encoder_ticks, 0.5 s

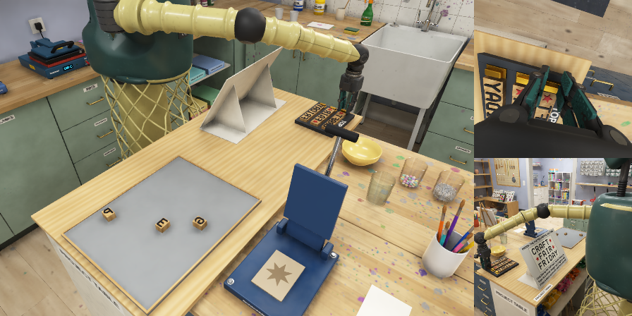R joints 92 -12 60 46 112 70 -28, 869 262 45, 1 -2 -100, 99 -14 1, 25. Torso joints 756. Base. Camera 1159 -1075 770, -42 66 -62, 84 54 0
3091,1911,2732,2576,3321,2848,1732,25,756,0,0,2048

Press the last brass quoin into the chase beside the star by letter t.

3097,1918,2742,2582,3327,2853,1724,16,756,0,0,2048
